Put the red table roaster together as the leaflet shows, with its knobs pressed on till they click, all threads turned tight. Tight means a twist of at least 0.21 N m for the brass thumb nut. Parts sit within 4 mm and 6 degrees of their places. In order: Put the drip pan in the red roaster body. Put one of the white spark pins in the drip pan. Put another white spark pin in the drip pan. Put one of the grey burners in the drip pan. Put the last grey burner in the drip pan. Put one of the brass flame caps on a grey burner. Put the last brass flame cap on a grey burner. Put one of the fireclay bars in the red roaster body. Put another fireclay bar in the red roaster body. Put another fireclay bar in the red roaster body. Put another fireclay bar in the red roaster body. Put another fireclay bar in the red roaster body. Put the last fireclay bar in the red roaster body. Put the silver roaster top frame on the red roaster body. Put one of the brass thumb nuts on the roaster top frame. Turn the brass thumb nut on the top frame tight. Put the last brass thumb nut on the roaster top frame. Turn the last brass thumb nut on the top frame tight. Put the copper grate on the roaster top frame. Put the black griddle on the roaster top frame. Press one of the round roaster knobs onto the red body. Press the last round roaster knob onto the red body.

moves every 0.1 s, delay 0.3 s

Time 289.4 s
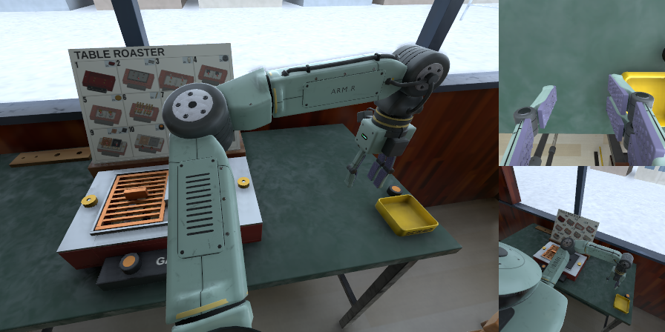C540 R570589346499600499599501516056e483542329

R544515516e547512496
R528517511
R512512507
hold
R500501501
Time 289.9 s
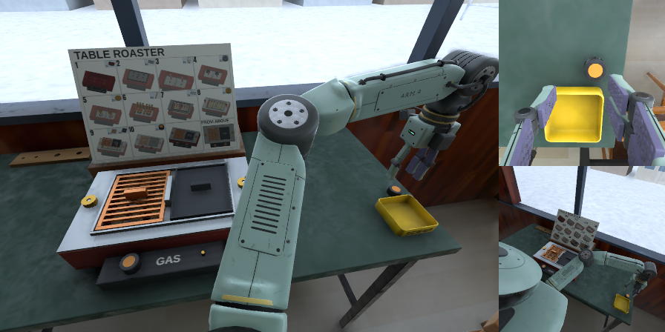C540 R601594356499600498599501516056e516548329

hold
hold
hold
R499508501
R499518502
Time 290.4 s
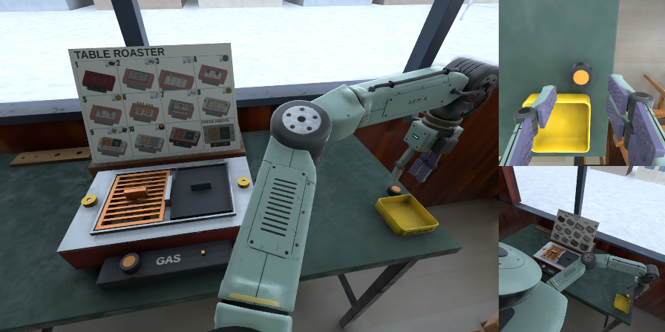C540 R604597357500600500599500516056e519550329

R499526503
R499529502e494511504
R500524500
R500517500
R500509500
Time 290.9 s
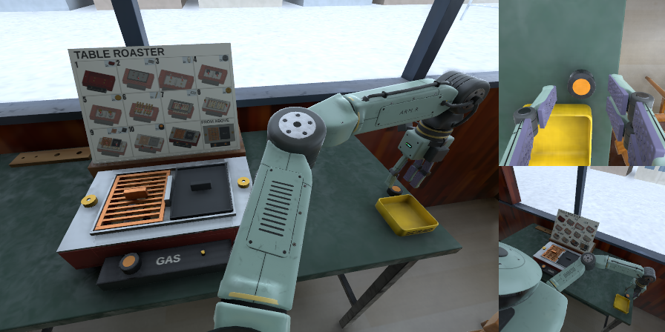C540 R604605358500600500599500516056e518553331

hold
hold
R500499500500500499466
hold
hold
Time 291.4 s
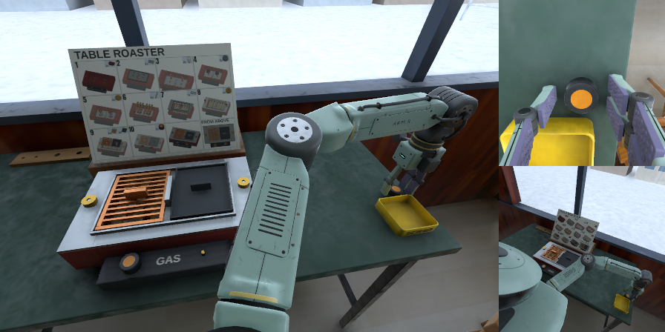C540 R604611358500600500599500516056e518556332

hold
hold
hold
hold
hold
